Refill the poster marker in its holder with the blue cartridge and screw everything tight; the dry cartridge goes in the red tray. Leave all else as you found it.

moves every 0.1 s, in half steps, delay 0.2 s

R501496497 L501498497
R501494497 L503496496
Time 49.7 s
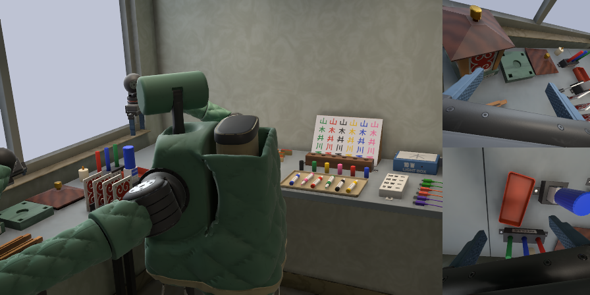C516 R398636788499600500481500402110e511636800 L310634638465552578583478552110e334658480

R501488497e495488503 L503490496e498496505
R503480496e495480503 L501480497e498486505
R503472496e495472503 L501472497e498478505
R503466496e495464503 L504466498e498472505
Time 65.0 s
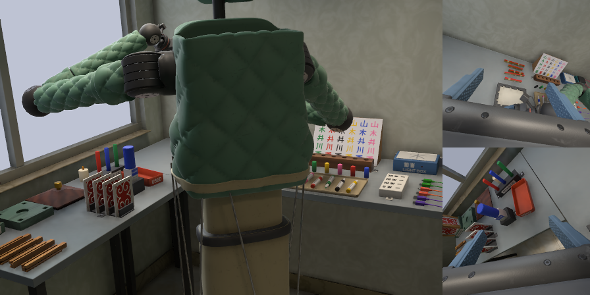C516 R455623769427566518555541572110e615621756 L456556788556552565582478446110e324579701

R468496479522480496500e470480530
R471496480522480496500e471480529
R474496483520482495500e473480528
R477496484520484495500e474480525
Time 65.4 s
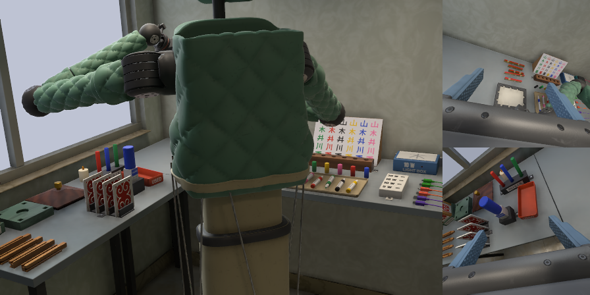C516 R447623766427566518545526586110e609617763 L456556788556552565582478446110e324579701

R480498485518486496500e479480521
R482498486516486497500e480482518
R485498487514488498500e482484517
R486498489514490496500e482486517
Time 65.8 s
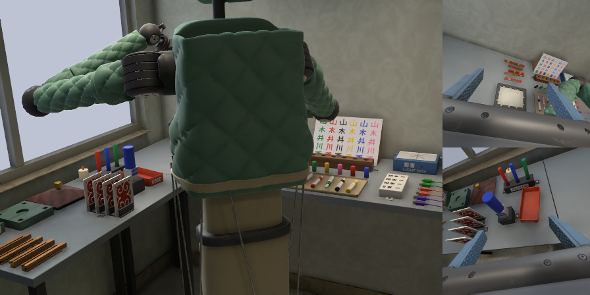C516 R442623763427565519535512593110e604613767 L456556788556552565582478446110e324579701

R489496492512492497500e484486514
R492498493510492498500e490486511
R494498492508494498500e491490509
R497498493506494499500e494492507
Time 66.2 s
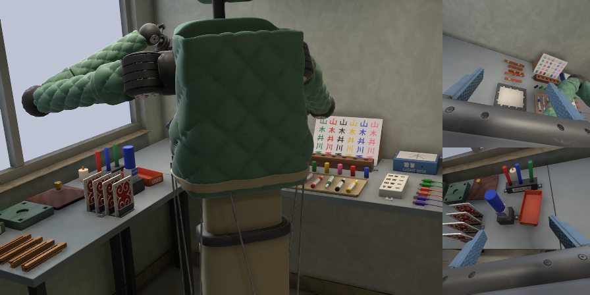C516 R439623762427565520529503596110e601610770 L456556788556552565582478446110e324579701

R497498495e495494504
R501498497502498499500
R501496497
hold
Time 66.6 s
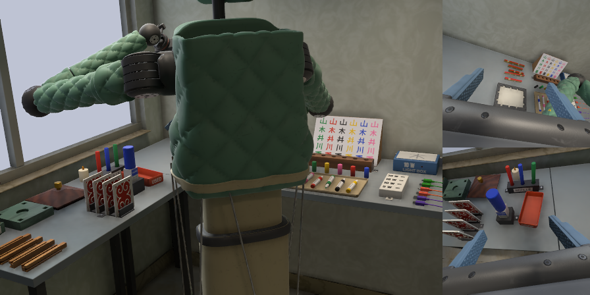C516 R438623761427565520526500596110e600609771 L456556788556552565582478446110e324579701

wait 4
R505496496
R505494496
hold
hold
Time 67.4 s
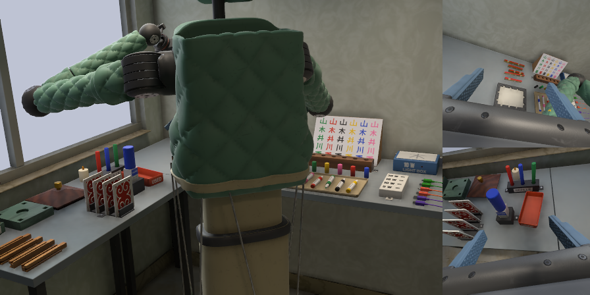C516 R439623761427565520526500596110e600609771 L456556788556552565582478446110e324579701

hold
R501506497500500500495 L497506495497500504500
R501516497500500500478 L488518488494502507500
R502530495 L471536480492502511500
R501544493501500502483 L457552474486502513500
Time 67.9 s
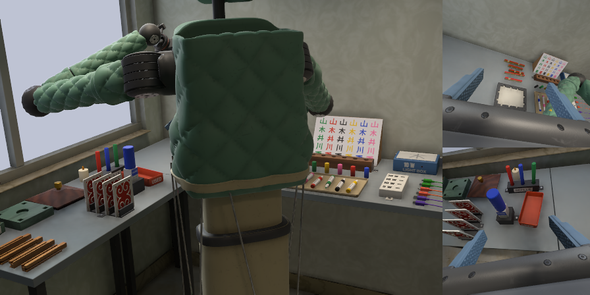C516 R439624760427565520526500596100e600610771 L455557787555554564582479447110e323579699

R498552492 L445570466480504518500
R499548494500502500494 L437578463480506523500
R500538496 L431584461478506524500
R501522497 L432582463478504524497
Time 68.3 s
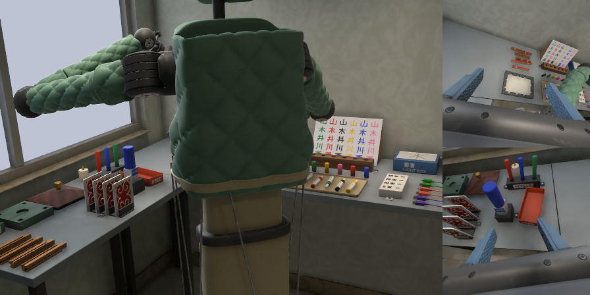C516 R438632760427565520526500596072e601614768 L447567783551564557583481447110e318578692

R502510499 L432584463476504524500
L434584462476506524493
R504498498 L436584462478506524500
L436582462478504524494
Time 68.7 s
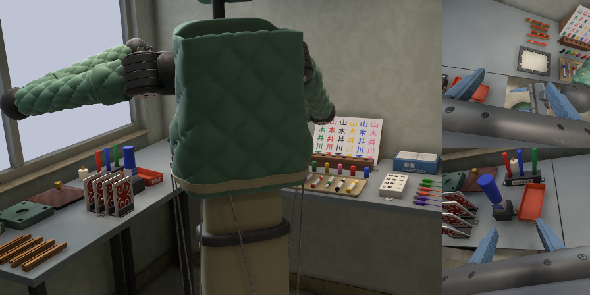C516 R438638759427565521527500596066e602617766 L430588774540582542583488446103e311577677

L433584461478504524500
L434582462478504524492
L434582462478506524500
L437582463480506523491
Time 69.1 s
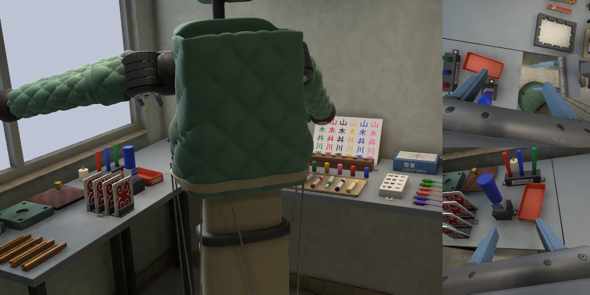C516 R438638759427565521527500596066e602617766 L415607766526593527583492445089e308577668

L435584464480504523500
L438580463479504521493
L443572467481504520500
L452562472483504517497e500504496
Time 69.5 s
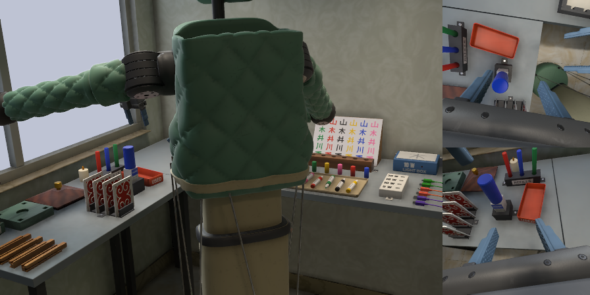C516 R438638759427565521527500596066e602617766 L401625759512599511582497442073e307579662

L466544479488502512500
L481524487493500510500
L495508494
L501500497
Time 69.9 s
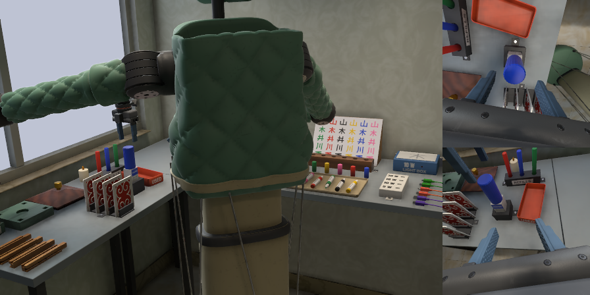C516 R438638760427565521527500596066e602617766 L392637754502600501580499441070e306579660

hold
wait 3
L505494497
hold
hold
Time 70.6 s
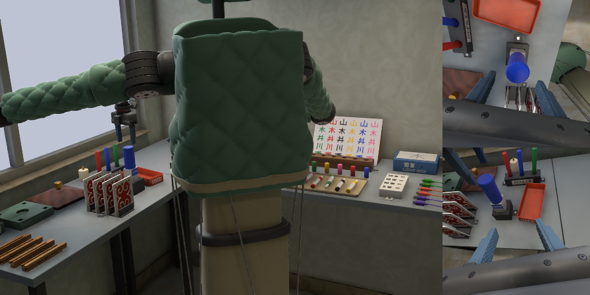C516 R438638759427565521527500596066e602617766 L391638754500600500581500441070e307579660

L504496498
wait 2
L504504498
L504516498
L504538500
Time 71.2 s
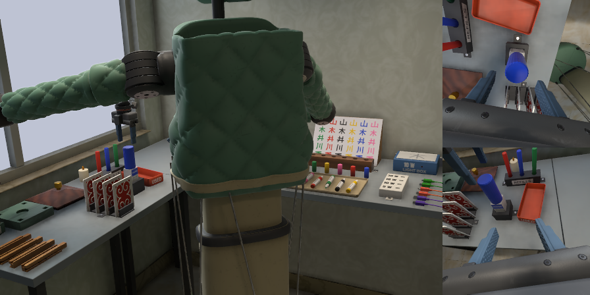C516 R438638759427565521527500596066e602617766 L391638754500600500581500441070e307579660

L505558502
L505568502
L505566502
L504550500
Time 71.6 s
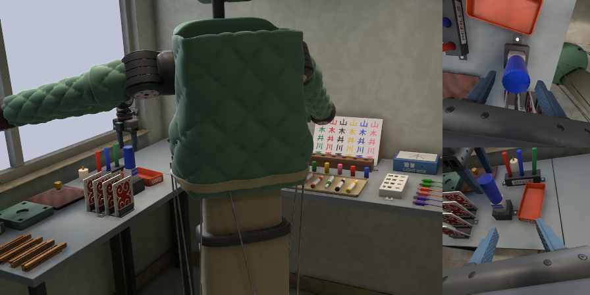C516 R438638759427565521527500596066e602617766 L392650754500600500581500441070e308584661

L505532497
L504514498
hold
hold
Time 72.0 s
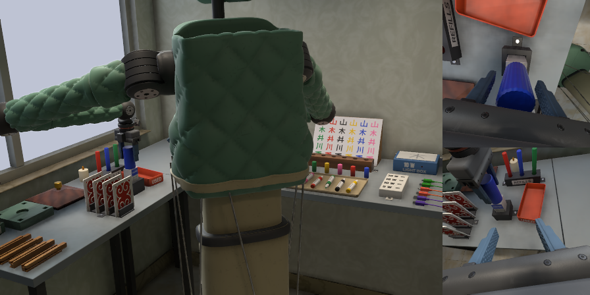C516 R438638759427565521527500596066e602617766 L392658754500600500581500441070e309587661

L502496499500500500460
L502496499500500500460
L501496497500500500460
L501496497500500500460
L504498498500500500490
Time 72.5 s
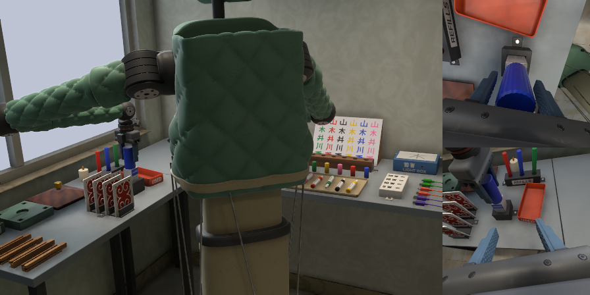C516 R438638760427565521527500596066e602617766 L392658755500600500581500441045e309587661

L504498498500500500490
L504498498500500500490
L502496499500480500500
L502496499500456500500
